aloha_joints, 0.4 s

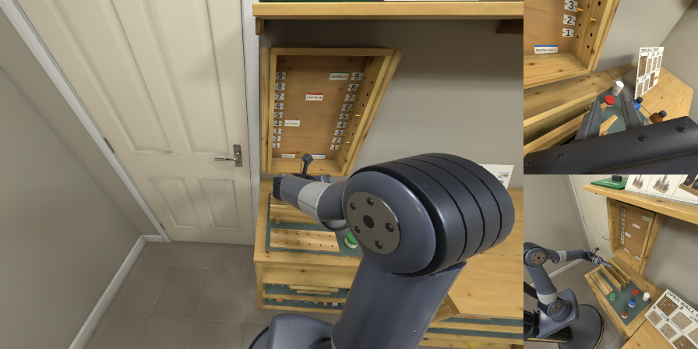R joints -32 24 101 -79 66 -101, 534 63 1130, 68 -63 -37, -34 -72 61, 31. Torso joints 528. Base. Camera 22 176 1563, 73 20 -65, 26 -97 0
[-0.564, 0.420, 1.755, -1.386, 1.155, -1.768, 0.29, 0.528, 0.000, 0.000, 0.000]

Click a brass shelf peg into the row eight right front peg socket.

[-0.638, 0.388, 1.926, -1.174, 0.970, -1.304, 0.29, 0.528, 0.000, 0.000, 0.000]
